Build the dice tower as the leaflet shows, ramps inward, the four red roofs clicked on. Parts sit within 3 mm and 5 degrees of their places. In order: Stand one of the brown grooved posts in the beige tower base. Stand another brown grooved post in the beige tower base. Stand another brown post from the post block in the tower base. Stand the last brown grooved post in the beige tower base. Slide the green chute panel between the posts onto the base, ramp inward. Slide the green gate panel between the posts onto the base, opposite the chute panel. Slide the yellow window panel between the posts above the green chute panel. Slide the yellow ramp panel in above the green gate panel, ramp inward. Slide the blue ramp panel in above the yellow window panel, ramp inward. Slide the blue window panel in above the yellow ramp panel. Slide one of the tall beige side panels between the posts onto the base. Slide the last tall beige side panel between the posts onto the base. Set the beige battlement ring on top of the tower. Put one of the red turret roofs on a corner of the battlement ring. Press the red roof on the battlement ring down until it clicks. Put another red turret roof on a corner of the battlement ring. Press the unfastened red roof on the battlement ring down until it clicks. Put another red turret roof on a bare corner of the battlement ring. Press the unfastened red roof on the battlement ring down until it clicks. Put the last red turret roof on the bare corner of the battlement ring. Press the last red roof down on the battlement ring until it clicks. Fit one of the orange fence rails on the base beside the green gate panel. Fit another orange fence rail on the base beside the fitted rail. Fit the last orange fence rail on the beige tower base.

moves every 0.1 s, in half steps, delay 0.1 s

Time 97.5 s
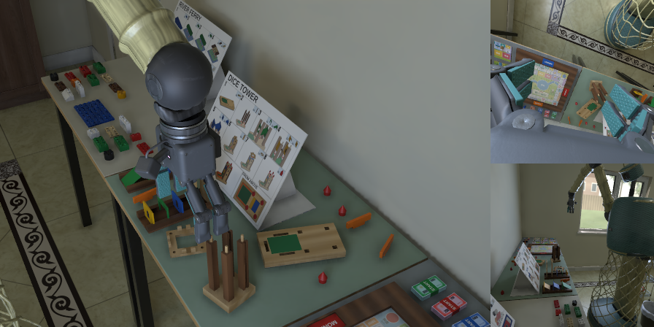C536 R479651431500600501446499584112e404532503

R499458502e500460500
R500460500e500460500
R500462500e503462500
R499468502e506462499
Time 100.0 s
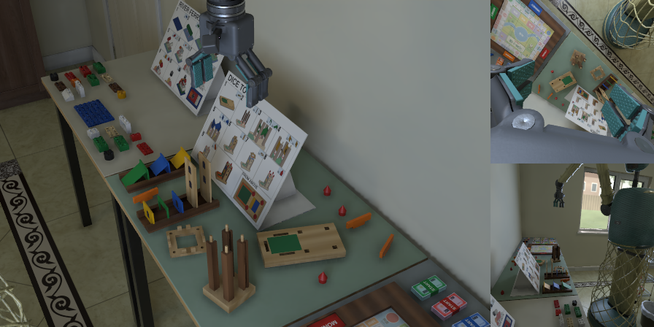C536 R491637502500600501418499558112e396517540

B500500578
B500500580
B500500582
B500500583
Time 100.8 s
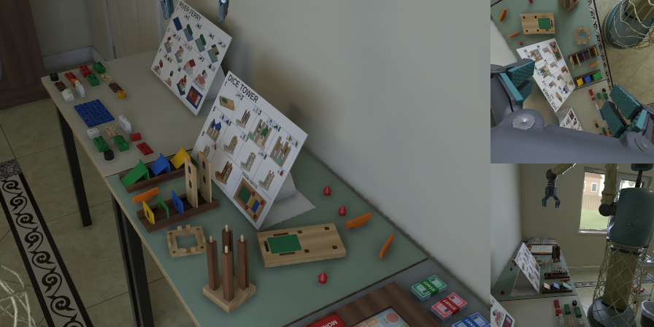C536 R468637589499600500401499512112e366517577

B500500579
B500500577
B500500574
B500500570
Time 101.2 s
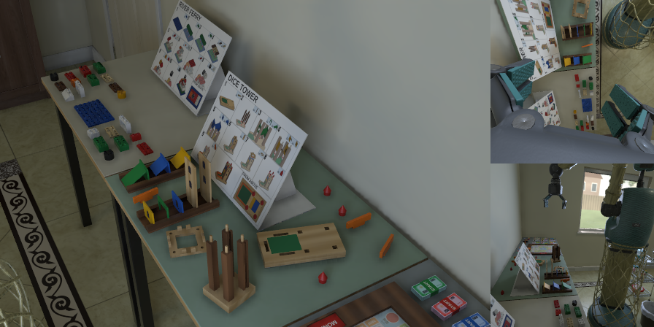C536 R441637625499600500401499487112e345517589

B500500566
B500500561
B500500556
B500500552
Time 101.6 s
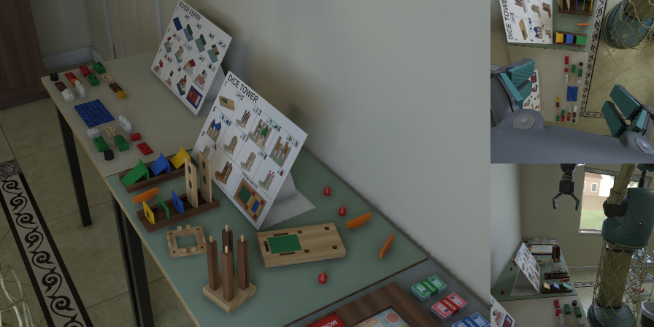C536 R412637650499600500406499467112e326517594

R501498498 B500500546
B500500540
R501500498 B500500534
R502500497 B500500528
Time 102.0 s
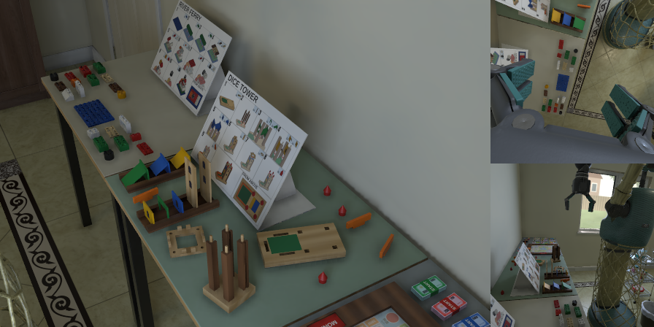C536 R390637663499600500411499454112e312517596

B500500521
B500500514
R501500498 B500500507
B501500500
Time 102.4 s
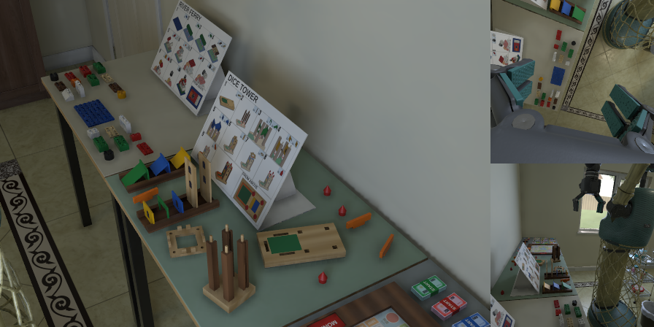C536 R378637668499600500415499448112e305516596

B502500493
B504500485
B506500478
R503500500 B509500470
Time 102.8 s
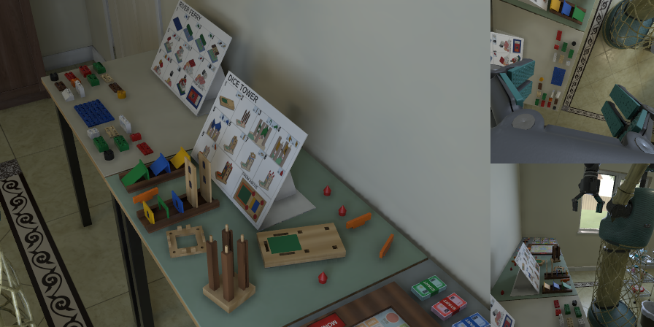C536 R381637667499600500414499449112e307516597

B511500463
B512500456
R501500498 B514499450
B517499444
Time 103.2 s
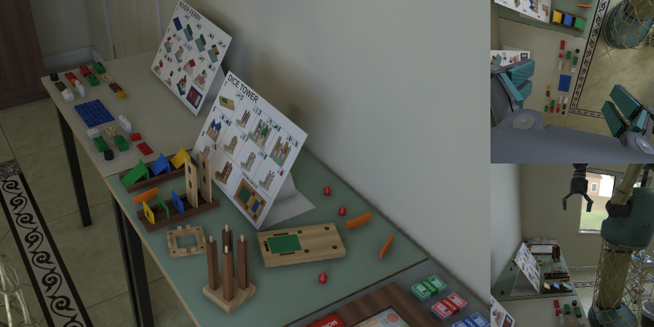C536 R397637663499600500409499459112e316516600

B518499439
B519499434
B520499430
R501498498 B522498426
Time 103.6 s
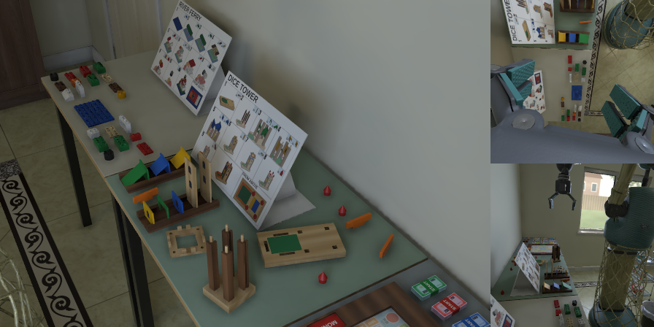C536 R423637650499600500403499477112e331516604

B523498422
R501500498 B523498421
B523498421
B524498419
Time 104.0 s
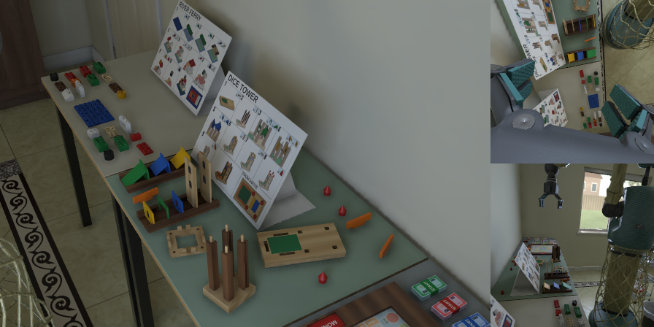C536 R451637627499600500400499500112e351516605

B524498418
B524498419
B523498421
B522498423
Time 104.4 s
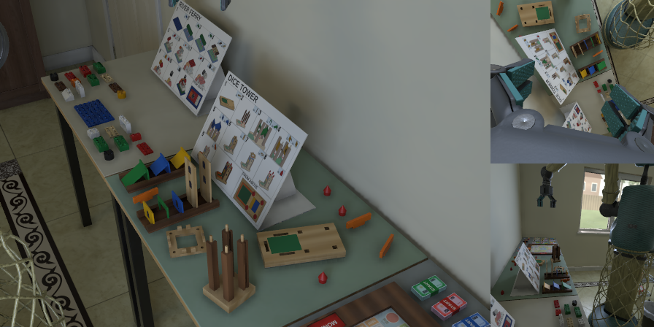C536 R472637601499600501403499522112e372516600

B522498425
B521498428
B520498433
B519498438
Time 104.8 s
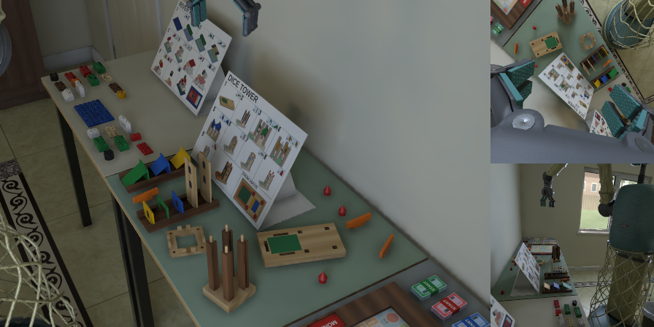C536 R488637564499600501412499547112e390516591

R499498502 B517499443
B515499448
R496498502 B513499453
B511499460
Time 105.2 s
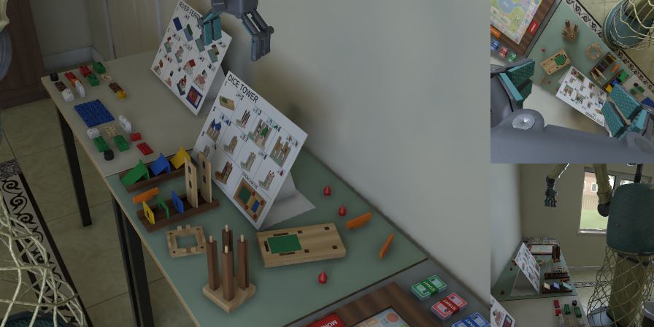C536 R494637538500600501422499562112e402516582

R499500502 B509499467
B508499473
B505499481
B503499489
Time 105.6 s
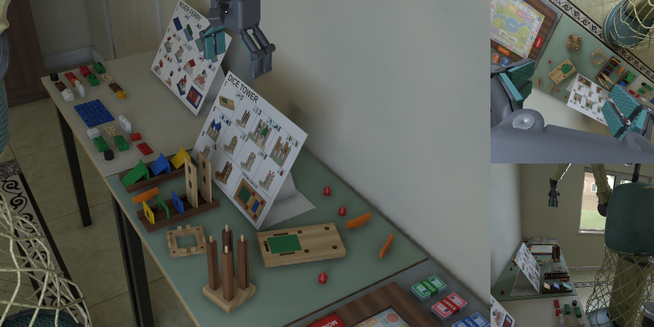C536 R495637522500600501429499570112e408516576

R498498503
hold
hold
hold
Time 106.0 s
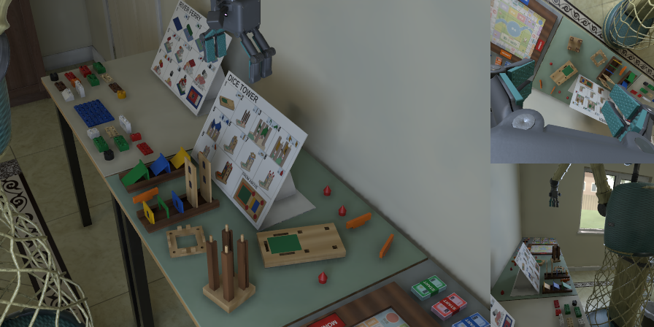C536 R495637520500600501430499572112e408516575

hold
R498520499500508500460 B500500500
R500542497500516500460
R502560497500524500460e542522511
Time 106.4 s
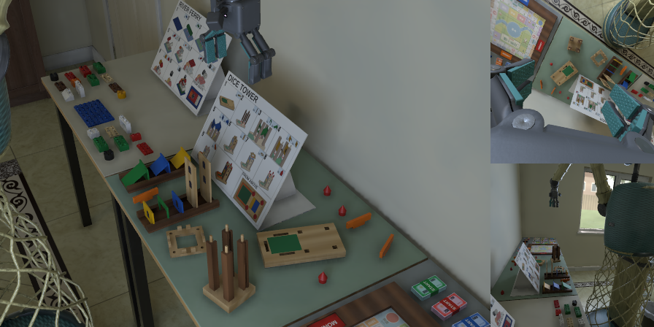C536 R495639519500600501432499573112e410517575

R502572494500530500460e550530517
R499586494500538500460e559538518
R499594494498546499464e567544517
R500600493500554497500e573550516
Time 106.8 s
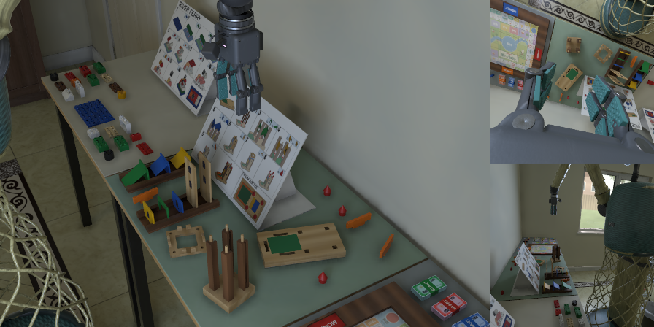C536 R495655518499600501451499587051e421523578

R500606493501558498500e577558514
R500606493500558500500e576562511
R500604493500558500500e574562507
R499602494500558497500e572564503
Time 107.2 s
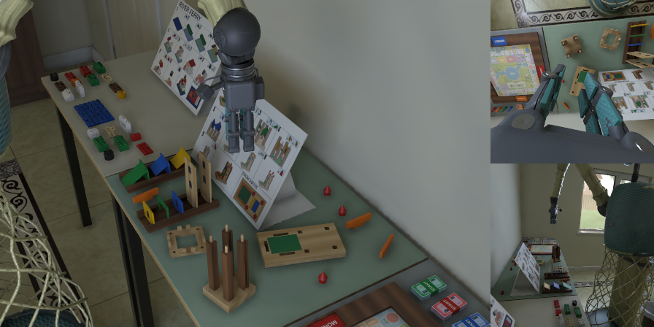C536 R495678517500600501492499600034e438536581

R499602492498558499500e570568499
R499602492500556500500e570570492
R500600493501554498500e566568489
R500592493501548498500e559562487
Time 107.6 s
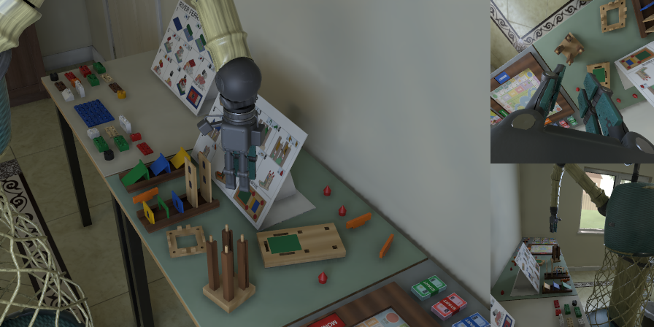C536 R495701515499600500536500593034e454552581

R499584494500540500500e552558484
R498570496500530500500e542548484
R498556496500524497500e532540487
R498542499500518497500e524528488
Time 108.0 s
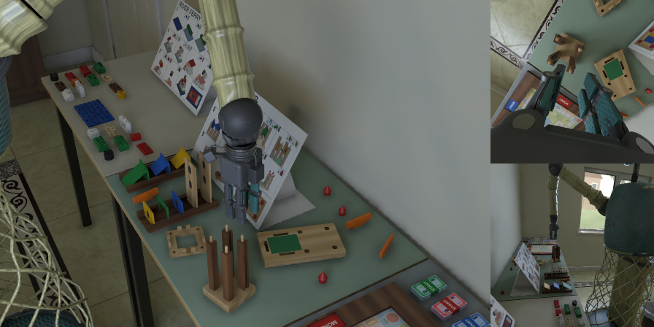C536 R495720513499600500563500578034e466565578

R498530499500512500500e517520490
R498514499e509510494
Re503502500
hold
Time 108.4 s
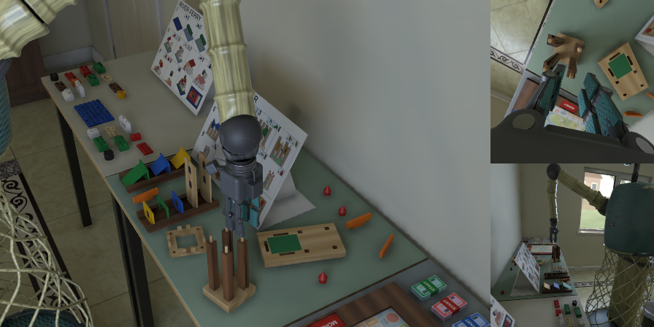C536 R495727513500600500571500571034e470570576

R499498502
hold
hold
R500522500
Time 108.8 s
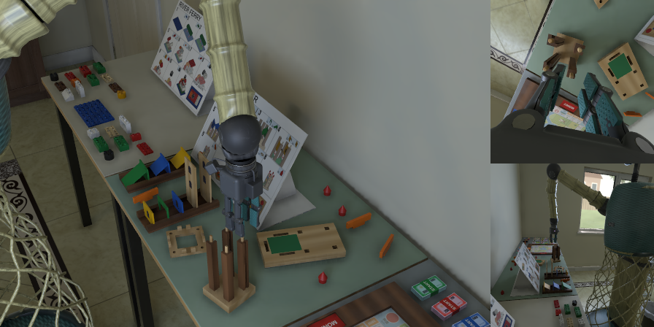C536 R495727513500600500570500571034e470570576

R498544499
R498562499e531544481
R501568498e532552484
R498558499e526546485
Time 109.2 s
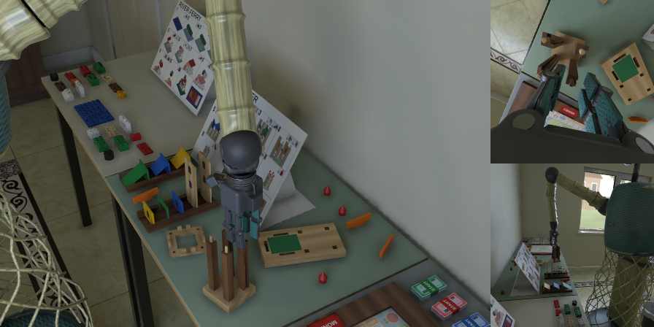C536 R495738513500600500570500571034e474576574

R497538500e517534490
R497518500
hold
hold
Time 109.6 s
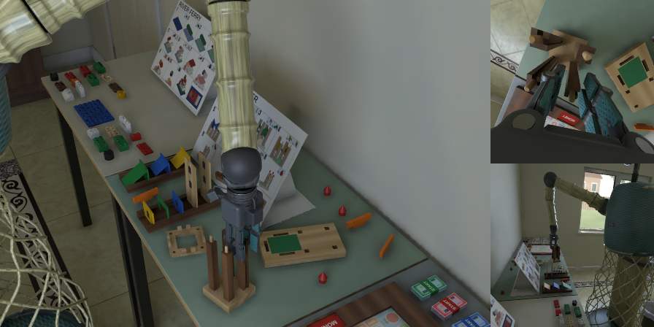C536 R495745513500600500570500571034e479584572

hold
hold
R499498502
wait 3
R499498502500500500466
hold
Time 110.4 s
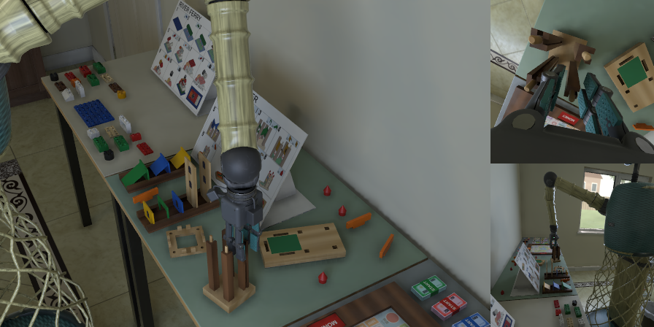C536 R495745513500600500570500571033e478584572

hold
hold
R498490499
R498470499
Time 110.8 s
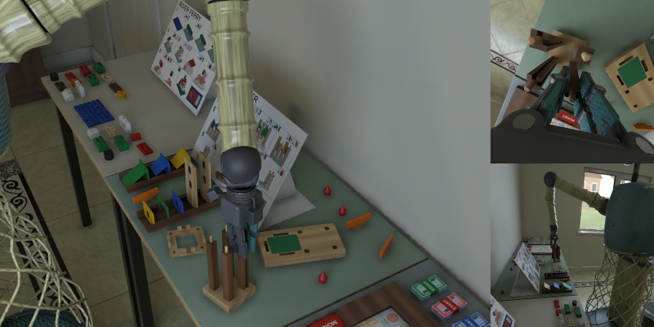C536 R495745513500600500570500571017e478584572

R499448502
R497434500e471452516
R499420502e462446522
R499408502e454438526
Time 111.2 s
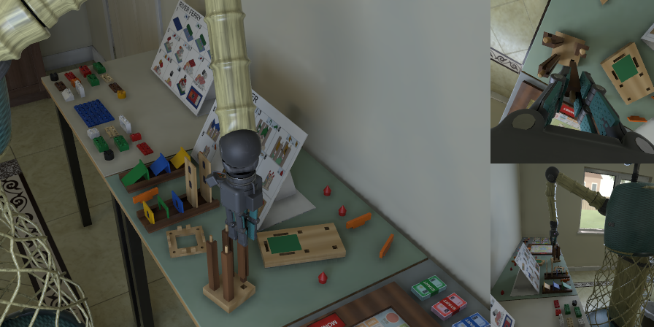C536 R495733513500600500570500571017e474575573

R500396500e445434531
R498386499e437436538
R497380500e432438539
R497376500e429442539
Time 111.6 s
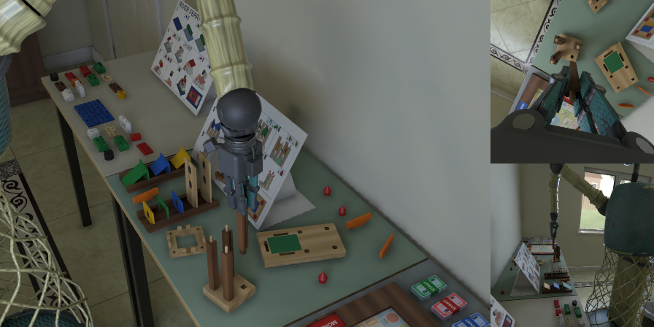C536 R495709513500600500570500571017e462560580

R499380502e430448538
R500386500e433456533
R500396500e440464528
R500410500e449470522
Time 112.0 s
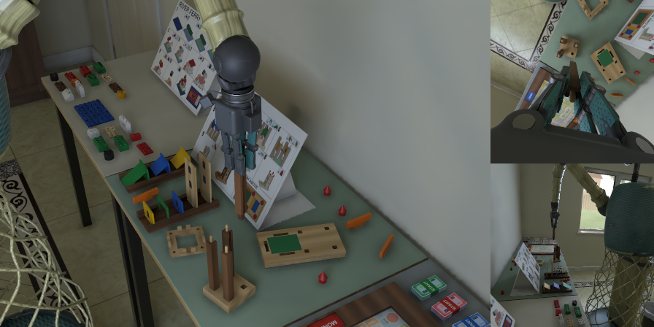C536 R495683513500600500570500571017e446548587

R500424500e458476516
R500436500e466482512
R502450501e473486510
R502464501e482490507
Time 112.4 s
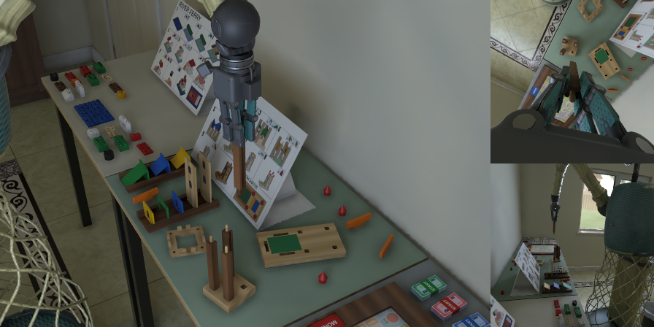C536 R495669512500600500570500571017e436542591

R500476500e489494504
hold
hold
hold
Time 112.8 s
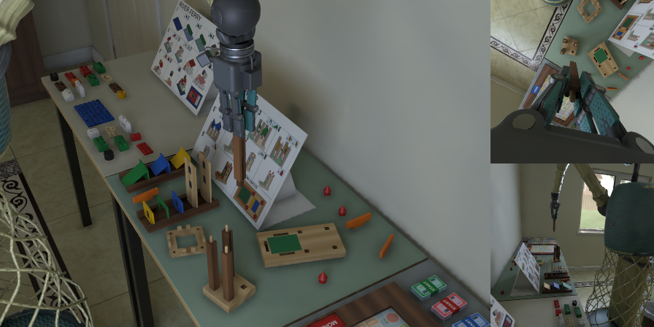C536 R495663512500600500570500571017e433540592

hold
hold
R499498502500502500500
R500500503500504500500
R502500504500506500500
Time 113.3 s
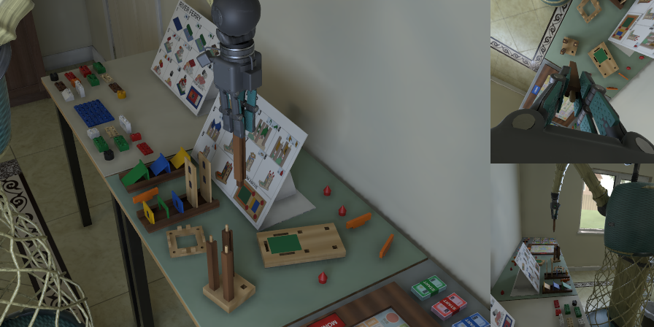C536 R495663512500600500571500571017e433540592

R504500505500508500500e499498494
R502500507502512501500e499494492
R502500507502514501500e499496494
R506500509500516500500e498498499
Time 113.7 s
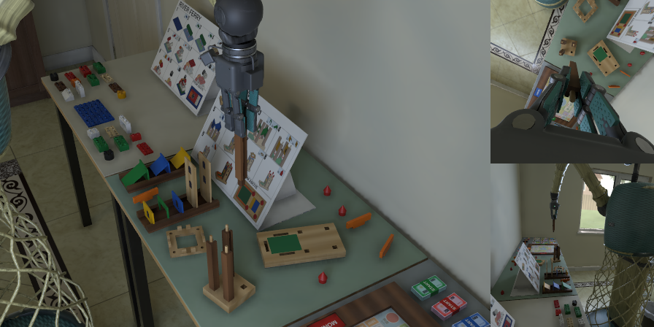C536 R496664514499600501576500565017e433540592

R509500512500520500500e498498499
R509500514499524502500e500496497
R509502514499526502500e498496496
R511502516500528500500e498496496
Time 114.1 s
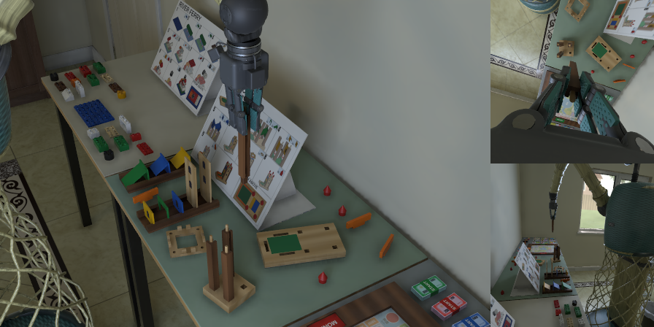C536 R498664516498600500586501552017e433540592

R511502516500530500500e498496496
R511500518500532500500e498496496
R513500519500534500500e498496496
R515500521500536500500e498494496
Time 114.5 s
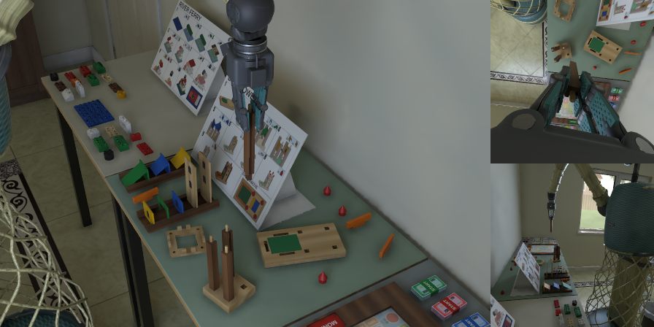C536 R501665520498600501595502530017e433539591

R513502522499536502500e498494496
R513502522499538502500e498494496
R514500525498540499500e495494496
R515500526498540499500e495494496
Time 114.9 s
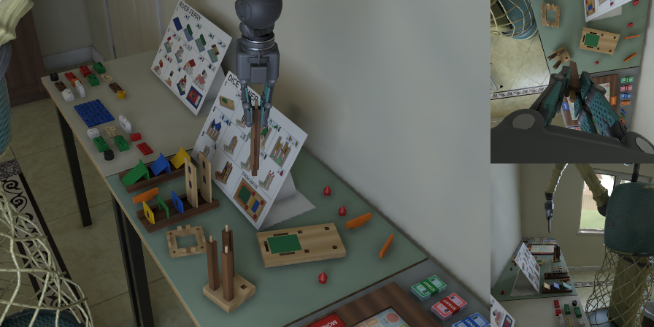C536 R504665525497600500600503501017e432538590

R515500526500540500500e498496496
R515500526500542500500e498494493
R517498527498542499500e495492494
R514498528498542499500e496494495
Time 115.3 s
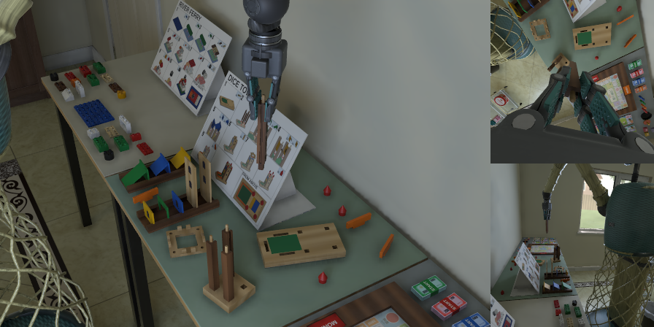C536 R507665530497600500596503474017e432537590

R514498528500542500500e498494496
R514498528500542500500e499494494
R514498528498540499500e496494495
R514500528498540499500e496494495
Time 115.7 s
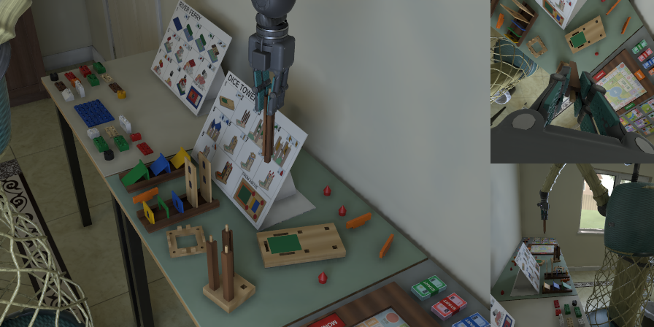C536 R511665537497600500581502441017e431536589

R514498528500540497500e496496495
R513496527500538497500e496494495
R510496527501534498500e496494495
R509496524501534498500e498496496
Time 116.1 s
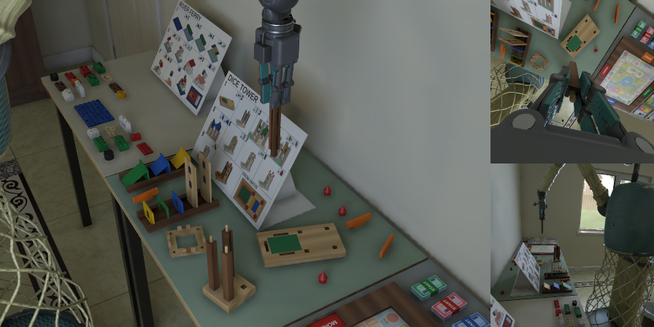C536 R514665542498600500563501422017e430535588

R511498523500532500500e499496494
R511496523500530500500e499496494
R509496522500528497500e498496496
R507498520500526497500e497496498
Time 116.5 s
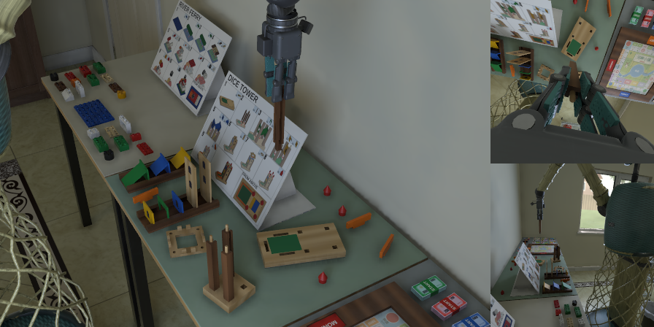C536 R517664548498600500539501408017e430535588

R507498518500522500500e500498497
R505496516500520500500e500498497
R505496514501518498500e500496497
R503498510501514498500e500498497
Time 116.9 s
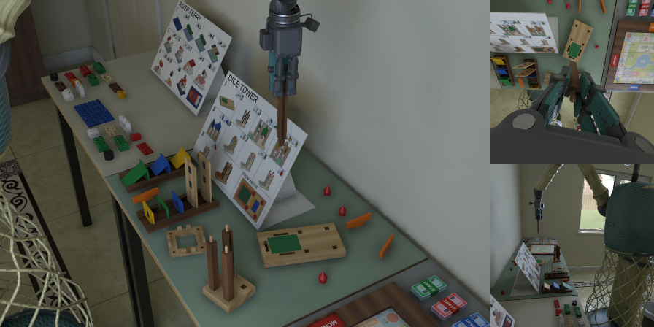C536 R518664551499600500525500403017e429534587

R501498508500510500500e500500497
R502498507500508500500e498500499
R501498506500506500500e500498500
Re500498500
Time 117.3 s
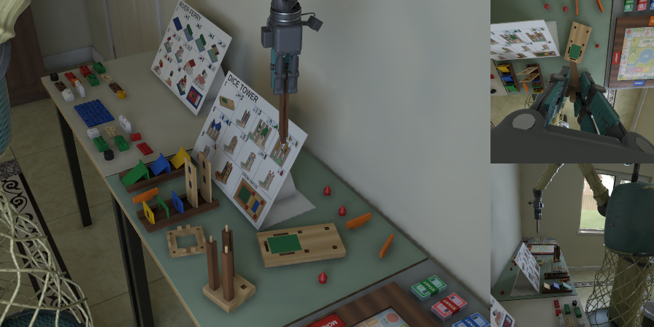C536 R519663553499600501515501401017e429534587

hold
hold
hold
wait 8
R509516504
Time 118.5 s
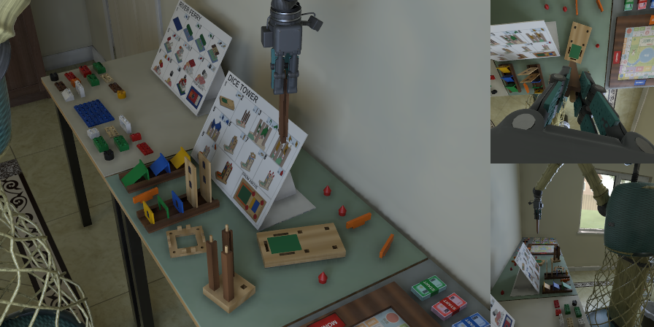C536 R519663554499600501515501401017e429533587

R521536508
R531552508
R537562510
R541574512
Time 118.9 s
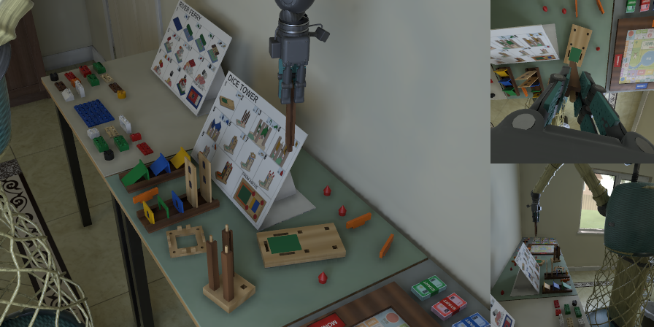C536 R524672555499600500515501401017e435538587

R547582514
R551594518500498497500
R556604519
R555608516
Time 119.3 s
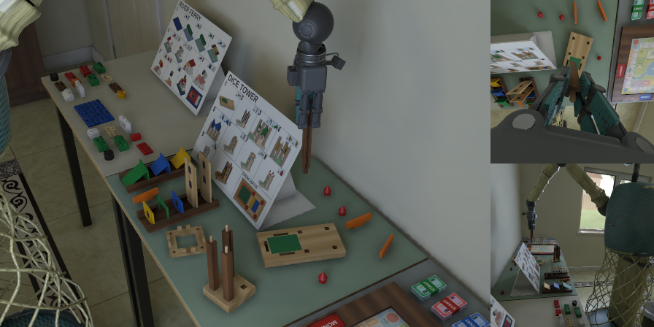C536 R535692559499600500515500401017e449551588

R551608515
R545606513
R538600513501498498500
R531590513
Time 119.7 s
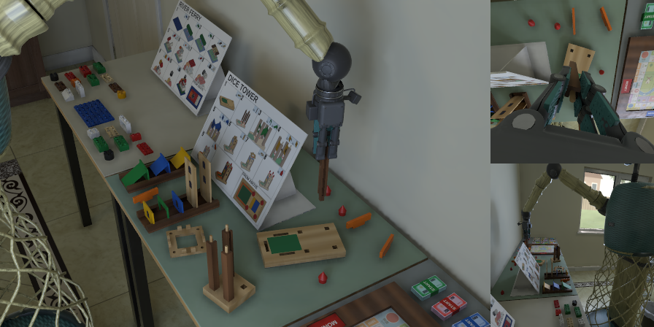C536 R546716561499600500516500401017e464571588

R523580509
R514568505
R508556503
R503540502
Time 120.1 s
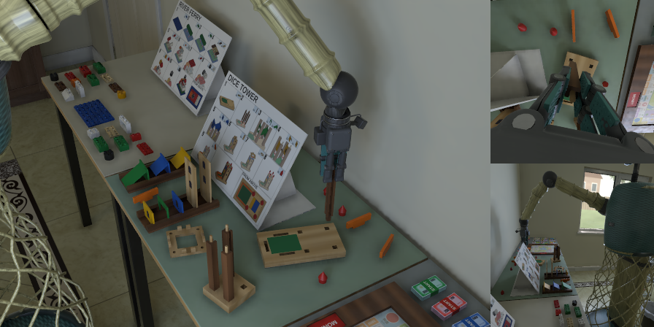C536 R551731563499600500516500401017e472586587

R502528501
R499514502
hold
hold
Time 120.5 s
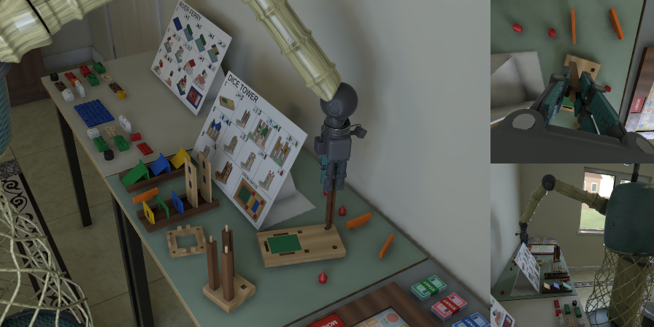C536 R551739563499600500516500401017e474592586

hold
hold
R493498502
R491498506497500500500
hold
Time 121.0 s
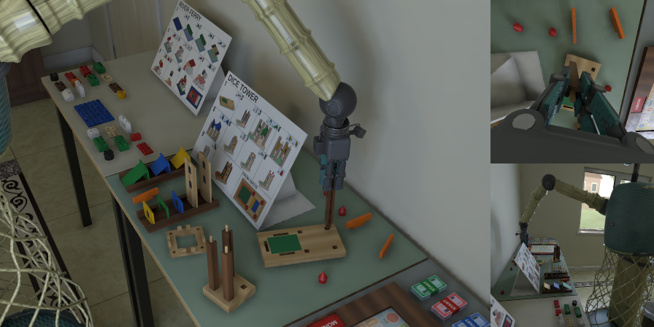C536 R551738564499600500516500401017e474591587

hold
hold
hold
hold
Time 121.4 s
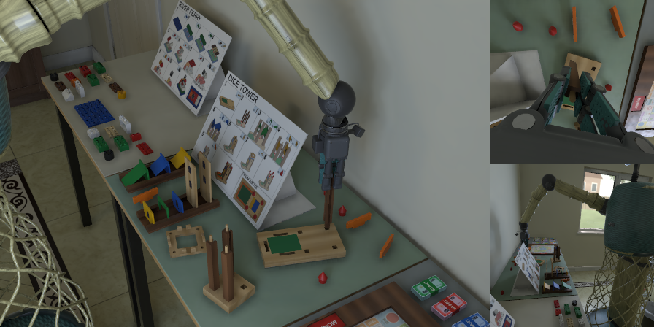C536 R550738564499600499516499401017e473592588

R497500500
R496502502
R499504502
R500506500
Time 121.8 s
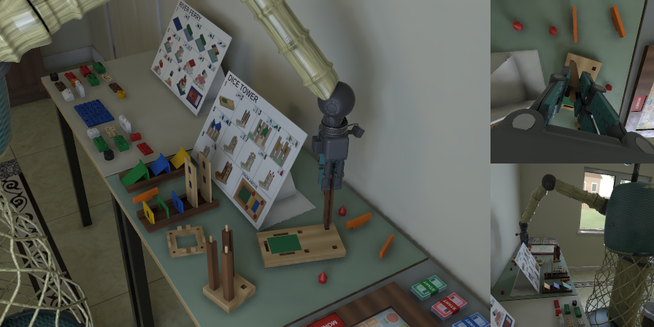C536 R550739564499600499516499401017e473592588

R500508500
R499508502
R497508500
R497508500
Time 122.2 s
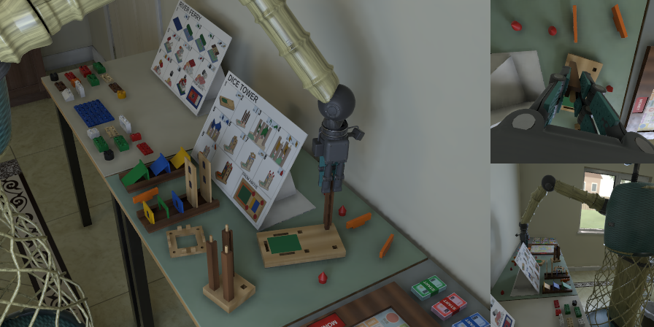C536 R550741564499600499516499401017e474593588

R498508499
R500510500
R500510500
R500508500
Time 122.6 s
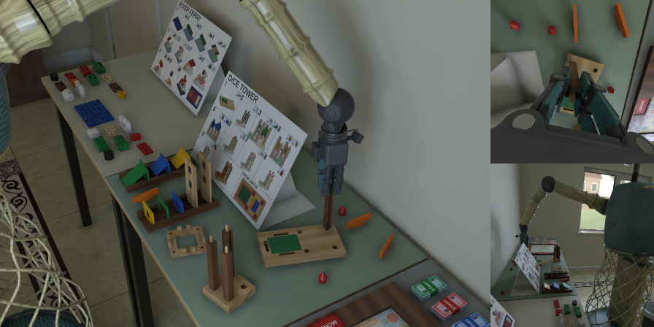C536 R550743564499600499516499401017e474595588

R498508499
R497508500
hold
hold
